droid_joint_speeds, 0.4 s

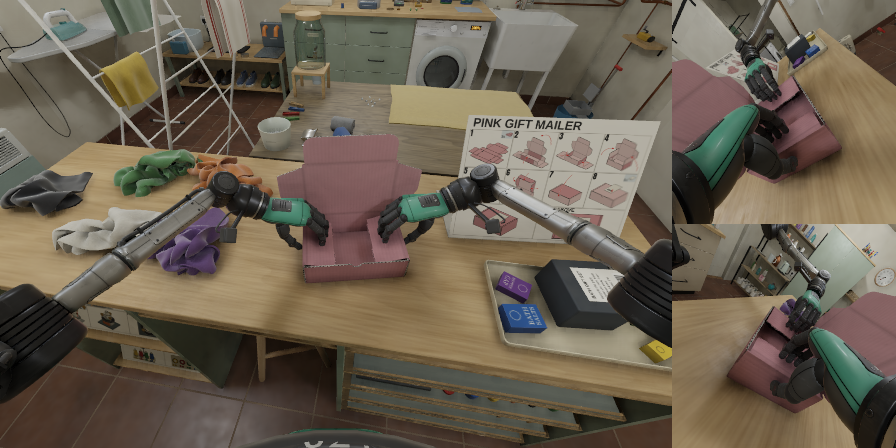R joints 58 35 -69 53 130 -73 -100, 514 -140 64, -3 38 -93, -10 92 38, 38, tips 15 20 124, 21 73 125, 4 74 126, -13 74 122, -28 75 109. L joints 44 31 -50 73 101 -62 -72, 503 63 64, 2 -29 -96, -7 95 -29, 40, tips 15 -21 124, 21 -76 126, 4 -75 125, -12 -74 122, -28 -75 109. Torso joints 364. Base. Head 0 46. Camera 92 0 572, 68 0 -73, 0 -100 0

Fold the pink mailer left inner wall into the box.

[0.00, 0.00, 0.00, 0.00, 0.00, 0.00, 0.00, 0.76, 0.000, 0.000, 0.000, 0.000, 0.000, 0.000, 0.000, 0.000, 0.000, 0.000, 0.000, 0.000, 0.000, 0.000, 0.000, 0.19, -0.09, -0.30, -0.02, -0.47, -0.03, 0.41, 0.61, 0.000, 0.000, 0.000, 0.000, 0.003, -0.001, 0.000, 0.003, 0.000, 0.000, 0.000, 0.000, 0.000, 0.000, 0.000, 0.000, 0.000, 0.000, 0.000, 0.00, 0.00]
